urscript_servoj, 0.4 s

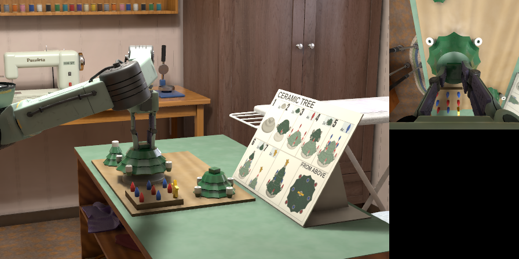R joints 44 108 -80 110 -70 92 -16, 659 114 123, 0 0 -100, 100 -10 0, 31. Torso joints 587. Base. Camera 61 -1482 535, 42 88 -22, 90 -43 0
servoj([0.7596, 1.8806, -1.4015, 1.9259, -1.2246, 1.6127, -0.2715])
rq_move(188)
set_torso([0.587])
set_base([0.000, 0.000, 0.0000])

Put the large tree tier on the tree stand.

servoj([0.7592, 1.8783, -1.4028, 1.9266, -1.2269, 1.6122, -0.2798])
rq_move(166)
set_base([0.000, 0.000, 0.0001])
